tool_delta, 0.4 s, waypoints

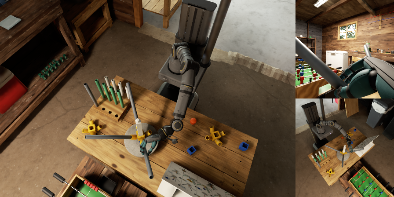R -39 985 243, -36 58 -73, -91 -39 14, 15, tips 10 27 106, 19 54 106, 3 54 108. Base. Camera 1918, -3 87 50, 100 3 0

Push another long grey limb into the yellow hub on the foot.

R488500498500500500485t504525492i499489497m501490496 B500500500
